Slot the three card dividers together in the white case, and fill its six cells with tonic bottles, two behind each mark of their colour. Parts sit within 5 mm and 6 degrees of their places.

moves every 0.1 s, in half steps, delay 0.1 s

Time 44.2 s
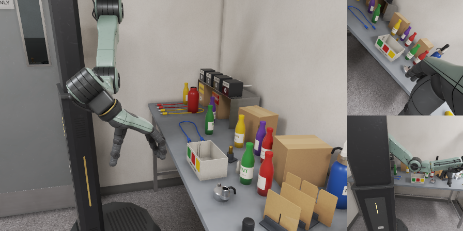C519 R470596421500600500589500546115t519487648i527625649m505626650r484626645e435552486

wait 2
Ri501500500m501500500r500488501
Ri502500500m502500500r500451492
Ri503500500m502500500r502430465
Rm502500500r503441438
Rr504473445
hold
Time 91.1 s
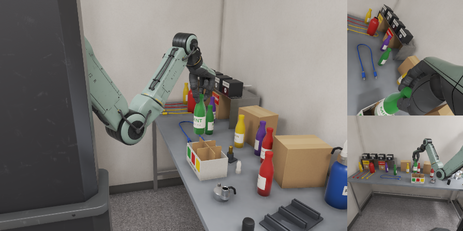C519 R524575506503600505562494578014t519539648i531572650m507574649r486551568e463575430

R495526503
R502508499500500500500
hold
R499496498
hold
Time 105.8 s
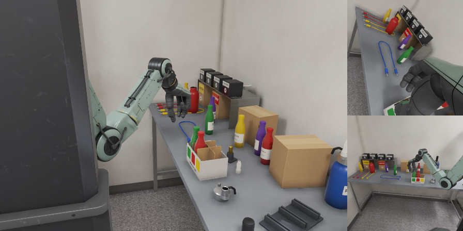C519 R503596511506600502556495583039t519527648i531585650m509585650r486548580e445584421

R500500500 B502500500
B510500504
B521500509
B531500514
B540501518
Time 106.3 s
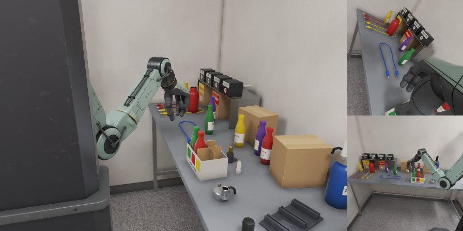C519 R499595517505600503554495584039t519527648i531585650m509585650r486548580e442584429

B548501522
R497502502 B553501523
B555501524
B555501524
B553501523
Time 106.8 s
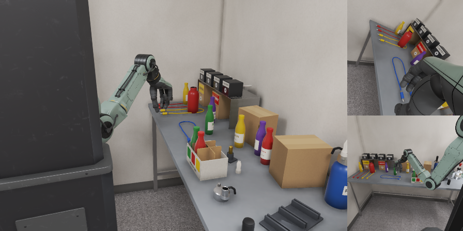C519 R480596547505600503547495588039t519527648i531585650m509585650r486548580e431584452

B548501521
B541501518
B532501514
B522500510
R504496495 B511500504
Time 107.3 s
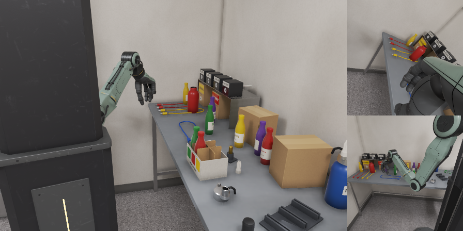C519 R459596576505600503540496591039t519527648i531585650m509585650r486548580e418584478

B505500500
B506500494
B513500488
B520500482
B527500477
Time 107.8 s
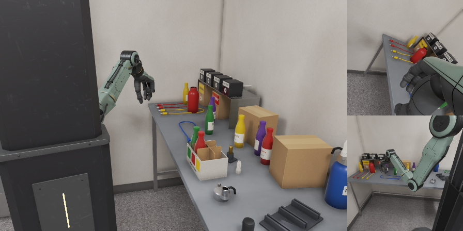C519 R460595578505600503541495591039t519527648i531585650m509585650r486548580e417584481

B533499471
B538499466
R502500499 B543499464
B548499460
R499502503 B552498455
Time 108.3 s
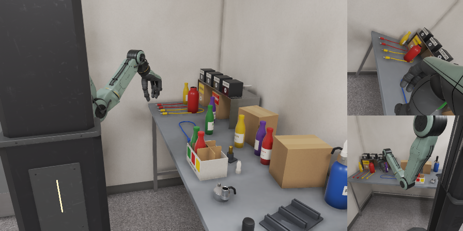C519 R470595590505600503551495586039t519527648i531585650m509585650r486548580e416584498

B555498451
R503502501 B558497450
B560497449
B562497449
B563497448
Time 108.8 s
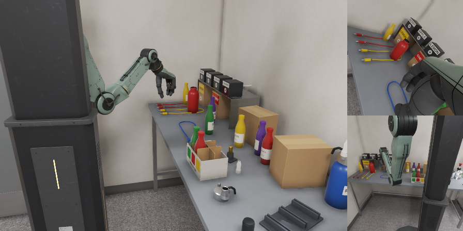C519 R491596608506600501568495573039t519527648i531585650m509585650r486548580e421584532

B563497447
B562497447
B561497448
B559497450
B556497453
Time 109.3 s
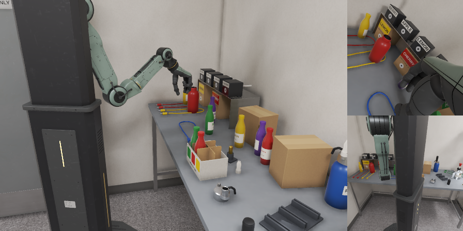C519 R516596621506600500582495557039t519527648i531585650m509585650r486548580e431584561

B552497457
B548498461
B544498464
R499498498 B539498467
B534498472
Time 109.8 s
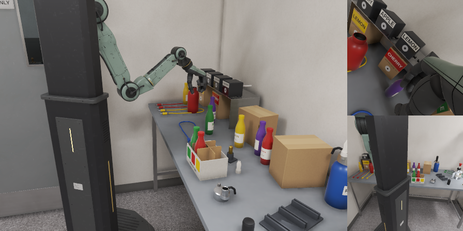C519 R535596627506600499589495545039t519527648i531585650m509585650r486548580e441584577

B528499478
B522499484
R497498499 B515499488
B508499493
hold
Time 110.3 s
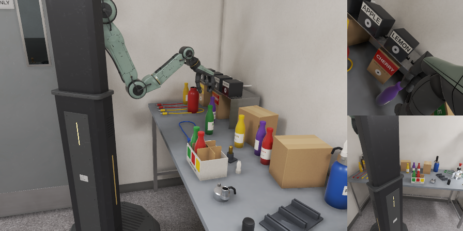C519 R547596630505600498593495537039t519527648i531585650m509585650r486548580e448584589

hold
hold
hold
hold
hold
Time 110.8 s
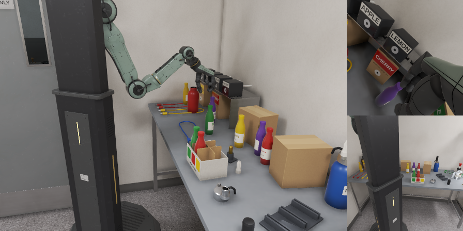C519 R546596629506600499593495537039t519527648i531585650m509585650r486548580e448584588

hold
R494498521500498500500 B500500500
R489498548500496500500
R485500575500494500500
R482500592500492500500
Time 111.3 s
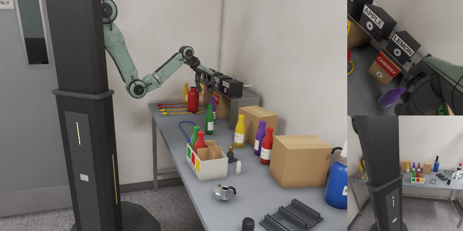C519 R545596634506600499592495538039t519527648i531585650m509585650r486548580e448584590

R478498597500490500500
R478498597503490501500
R480496595503488501500
R480498595501486502500
R481498597503486501500
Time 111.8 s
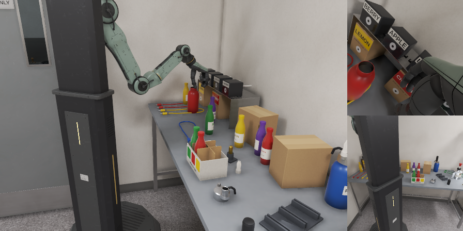C519 R540595661505600499588496547039t519527648i531585650m509585650r486548580e450581600

R478500597503486501500
R478500597503486501500
R478498597503486501500
R480500595503486501500
R480504595502486499500
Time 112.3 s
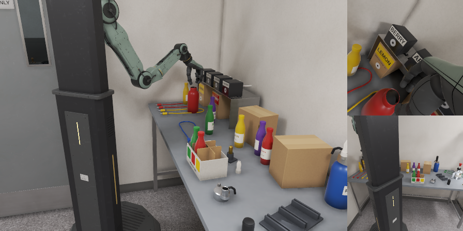C519 R534595688504600501581496558039t519527648i531585650m509585650r486548580e453576612

R480506595502486499500
R480506595503486501500
R480508595504488499500
R480512595504488499500
R478516594503490501500
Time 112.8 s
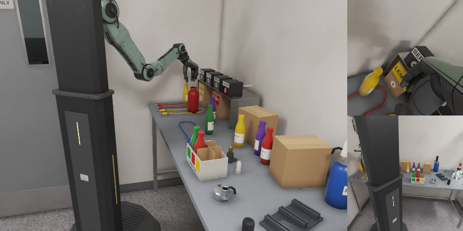C519 R527597718504600502572496569039t519527648i531585650m509585650r486548580e456565629

R480516588503492501500
R485516570502494499500
R487514549502496499500
R494508523
R501502504
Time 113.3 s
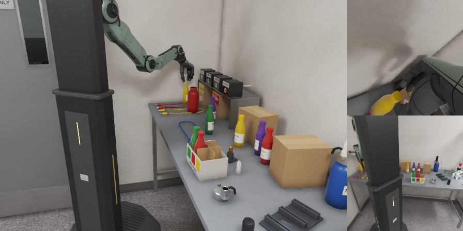C519 R523601737503600503568496573039t519527648i531585650m509585650r486548580e457557639

hold
R502500499
R500504500t500501500i500498500m500498500
R500516500t500504500i500495500m500495500
R500528500
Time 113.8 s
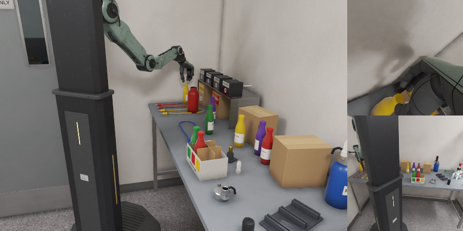C519 R523602738503600504568495573037t519528648i531584650m509584650r486548580e457557639

R500534500t500504500i500495500m500495500
R500536500t500503500i500495500m500495500
R500530500t500503500i500495500m500495500
R500520500t500503500i500495500m500495500
Rt500503500i500495500m500501500
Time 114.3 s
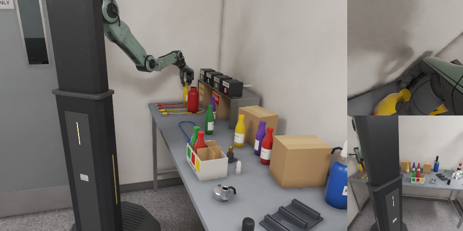C519 R523611738503600504568495573025t520533648i531577650m509577650r486548580e457558638

Rt500504500i500495500m500502500
R500500500t500504500i500495500
Rt500504500i500500499
Rt500504499i499496499m499497499r500500499
Rt501513496i498492497m499492497r500500497
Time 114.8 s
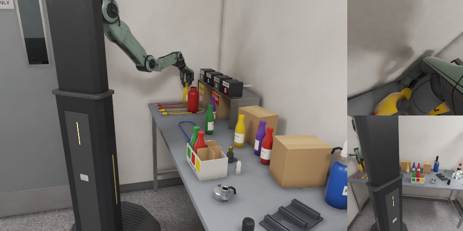C519 R523612738503600504568495573019t519537649i531572651m509577650r486548580e457557638

Rt502521492i498486495m499488495r500500496
Rt502516495i498489496m500492497r500500496
Rt502514496i499491497r500500496
Ri498491497m500494498r500500497
R500494500r500501497
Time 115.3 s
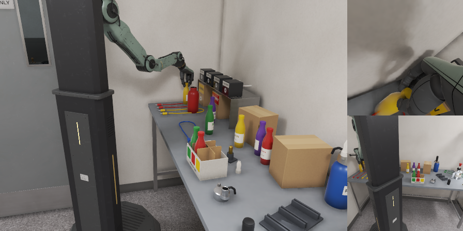C519 R523612738503600504568495573015t519539648i531571650m508575649r486548575e457558638

R500474500r500501497
R501446497t502516495m500493497r500501497
R496424486502502499500t502518494i498489496m500492496r500501497
R487414470500506500500t503521493i498488496m500490496r500501497
R480426448500508500500t503522492i498487495r500501498
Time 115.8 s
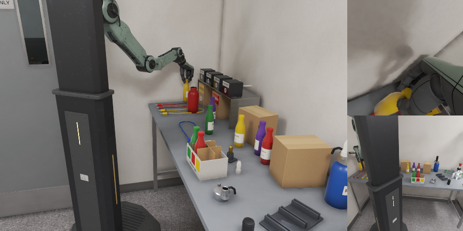C519 R523602737504600504568494573015t519538648i531571650m508575649r486550570e456559638

R476442435500508500500r500502498
R472458422498510501500m499490496
R473460412498512501500
R473466405500512500500
R472470401500514500500
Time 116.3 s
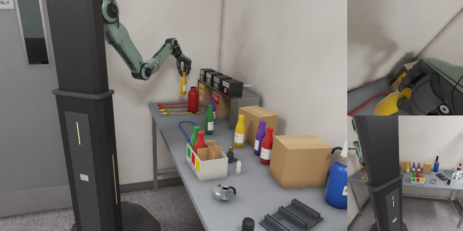C519 R516587718504600505575494566014t519539648i531570650m508575649r486552567e450569627

R477474397498516501500
R482478397498516501500
R486482396498516501500
R492484395498516501500
R499486395500518500500
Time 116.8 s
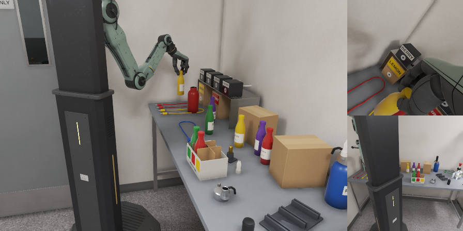C519 R510580687506600505584492553014t520539648i531570650m508575649r486552567e442581610

R504490394499518498500
R507492395497518499500
R511492394500520500500
R515494393500520500500
R518496394499520498500
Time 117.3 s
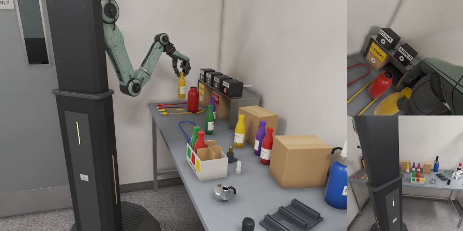C519 R511578660507600506591491539014t520539648i531570649m508575649r486552567e438585599

R519496396497520499500
R518496397497520499500
R518494397499522498500
R518494394499522498500
R517492395497522499500
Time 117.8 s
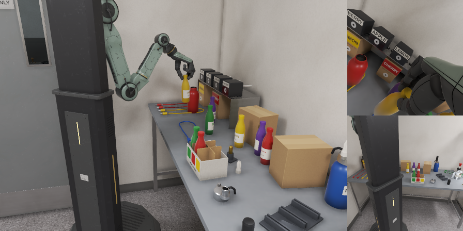C519 R516577631509599504597490521014t520539648i531570650m508575649r486552567e434588588

R517492395497522499500
R517492395497522499500
R517492395498522501500
R515490393498522501500
R515488393497522499500
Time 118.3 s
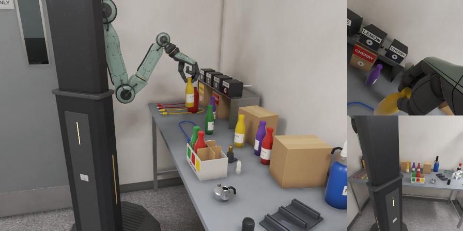C519 R521575602510600502600490501014t520539648i531570650m508575649r486552567e434588581

R515488396497522499500
R514488395498522501500
R514486395498522501500
R517484395497522499500
R515486396497520502500
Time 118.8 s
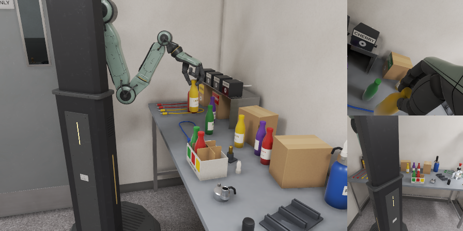C519 R525572573509600500598491481014t520539648i531570649m508575649r486552567e438587575

R514484395497520502500
R514484395498520501500
R512482396498520501500
R510482397498520501500
R510482397498518501500
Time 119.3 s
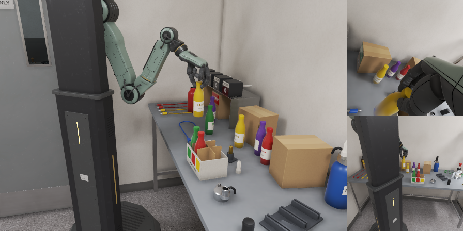C519 R529568541507600498592493461014t520539648i531570649m508575649r486552567e449583564

R510482397498518501500
R510480397498518501500
R508478396498516501500
R507478395498516501500
R505478396498516501500
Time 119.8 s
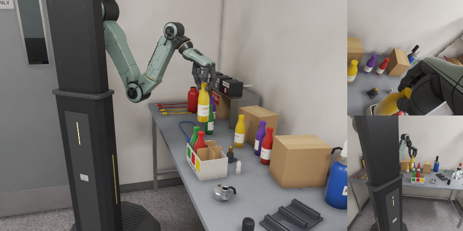C519 R531564515505600498585494448014t520539648i531570649m508575649r486552567e456579553

R502478398500514500500
R497490401500514500500
R494510408498512501500
R494540430497510499500
R494572456497510499500
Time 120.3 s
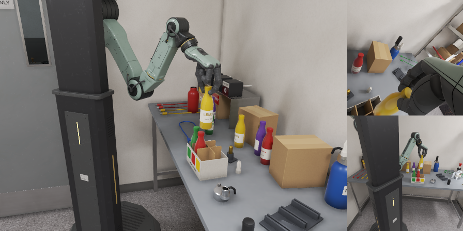C519 R531563485503600498577496436014t520539648i531570649m508575649r486552567e459572538

R496580479497510499500
R499566496
R501542502499502498500
hold
hold
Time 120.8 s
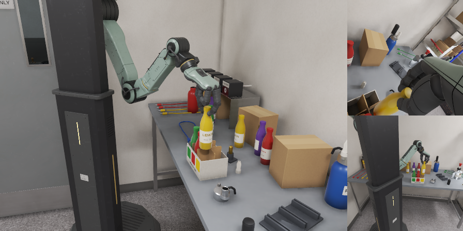C519 R530580480503600497574496432014t520539648i531570649m508575649r486552567e452577543

hold
R499498503
hold
hold
R498496501
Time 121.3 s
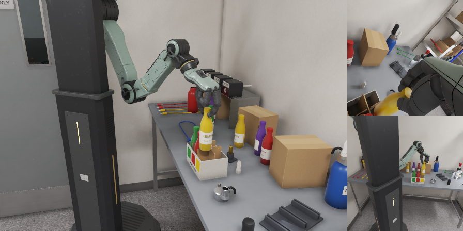C519 R530580481504600497573495432014t520539648i531570649m508575649r486552567e452578544

Rt503520493i497487495
hold
hold
R501506497
R502514496
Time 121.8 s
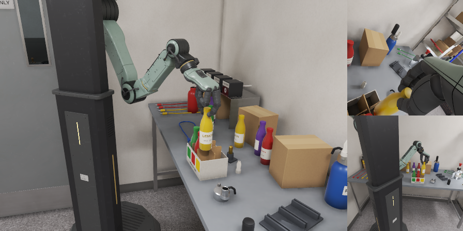C519 R530580481504600497573495432014t520539648i531570649m508575649r486552567e452578544

R501522497
R500526500
R498536501
R498544504
R498552504497500499500
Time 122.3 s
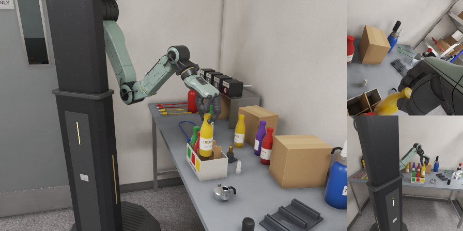C519 R530588480504600497573495432014t520539648i531570649m508575649r486552567e449579546

R501556504496500501500
R501558504496500501500
R501554504
R499546503497500499500
R498536501
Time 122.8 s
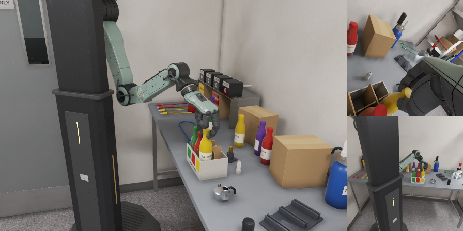C519 R531604481503600495574494433014t520539648i531570649m508575649r486552567e444583552

R498524501
R498514501
hold
hold
hold
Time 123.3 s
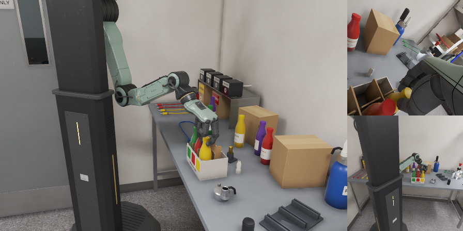C519 R530611481503600494574494433014t520539648i531570649m508575649r486552567e441584554

hold
hold
R499496498
hold
hold
hold
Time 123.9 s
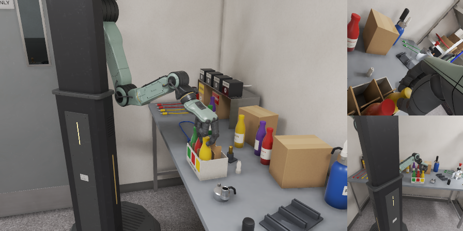C519 R530610481503600494574493433014t520539648i531570649m508575649r486552567e441584554

R499502503t501511497i498493498m500495498
R499506503t499500500i500499500m500499500
Rt500499500i500501500m500501500
hold
Rt501500500i500501500m500501500
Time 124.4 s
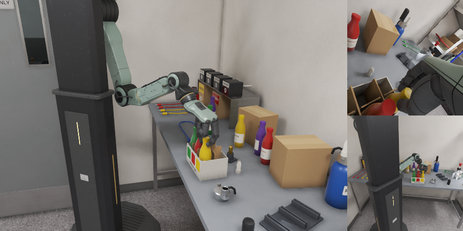C519 R530611481503600493573493433017t519537648i532571650m508576650r486552567e441584554

Rt500499500i500501500m500501500
Rt500495500i500505500m500505500r500500501
Rt500490500i500513499m500510499r500498505
R500502500i499512500m500511500r500499506
R500502500t500495500i499507500m501505500r500499506
Rt500499501m501499501r500499506
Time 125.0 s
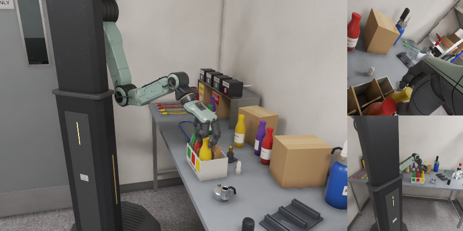C519 R530611481503600494574493433038t519528648i531584650m508587649r486551572e441584554

Rm500497500r500499505
Rr500498505
hold
R500486500
R500464500
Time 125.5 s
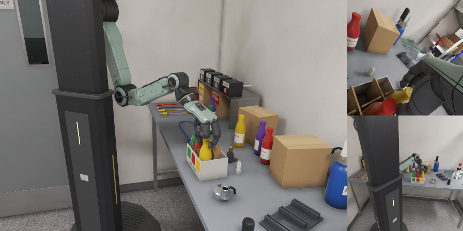C519 R530612481503600494574493433038t519528649i531585650m508585650r486548579e441584554

R507446503
R516442506500498500500
R538444513501494502500
R564450524503492501500
R586464532502490499500
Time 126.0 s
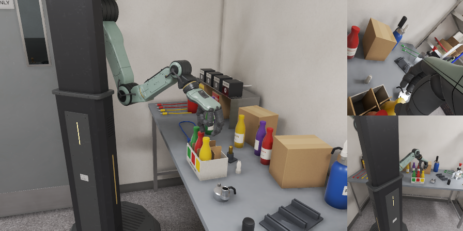C519 R537597483503600494575494435038t519528649i531585650m508585650r486548580e450580549

R595482535500486500500
R597496536500484500500
R597504536502484499500
R595508535502484499500
R595510535502484499500
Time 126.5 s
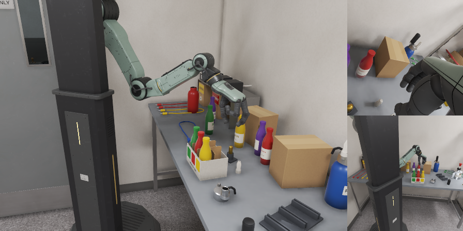C519 R560594492503600495583495444038t519528649i531585650m508585650r486548580e463573548

R598514535501484497500
R598516535501486497500
R594518536502486496500
R590520534502488496500
R579522529501492497500
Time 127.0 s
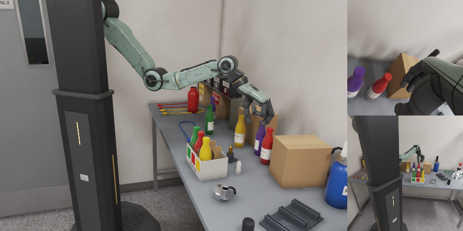C519 R587598502504600498590496457038t519528649i531585650m508585650r486548580e480562547

R563520523499494498500
R539516515
R516506506499498496500
hold
hold
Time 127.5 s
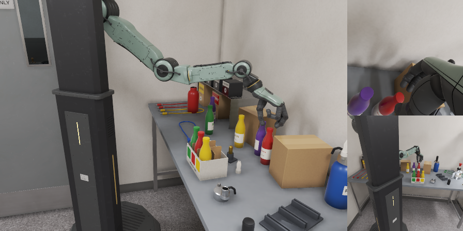C519 R602602508504600498592495462038t519528649i531585650m508585650r486548580e490552547

hold
hold
hold
R502500499
R502500499
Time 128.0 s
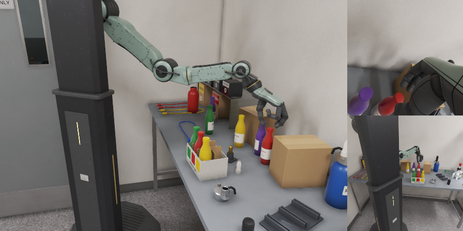C519 R602602508505600498592494462038t519528649i531585650m508585650r486548580e489552547

hold
hold
R500514500t500504499i500498500m500497500
R500530500t500506499i500496500m500495500
R502538499t500505500
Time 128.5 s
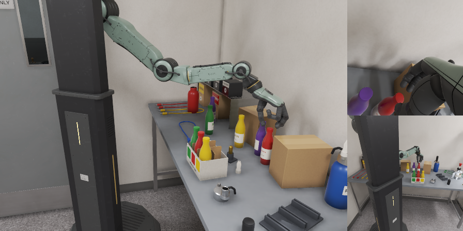C519 R602605507505600498592495462034t519530649i531584650m508583650r486548580e490552547

R502536499t500503500i500496500m500495500
R500528500t500503500i500496500m500495500
R500518500t500504500i500496500m500495500
R500508500i500496500m500495500
Rt500503500i500496500m500495500
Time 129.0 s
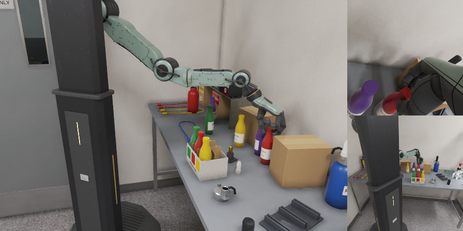C519 R603612507505600498592495462022t520535648i531578650m508576650r486548580e490551547

Rt500498500i500496500m500495500
Ri500496500m501500500
Ri500496500
Rt500501500i500501500m500499500
Rt501510498i499497499m499494498r500500499
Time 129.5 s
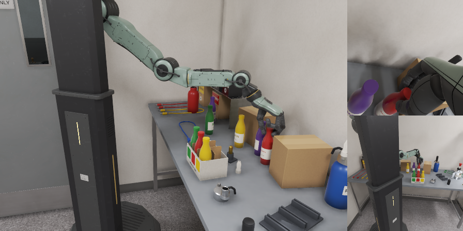C519 R603612507505600498592494462020t520534649i531572650m509573650r486548580e490551547

Rt501518495i499493497m499490496r500500496
Rt501518495i499491497
Rt501517495m500490496r500500496
Rr500500497
Rr500500497
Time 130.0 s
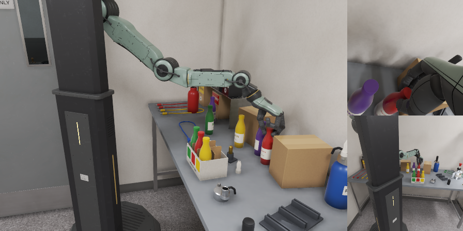C519 R603612507505600498592494462016t520537648i531572649m508572650r486548575e490551547

R498498501r500501497
Rr500501497
hold
Rr500501497
hold
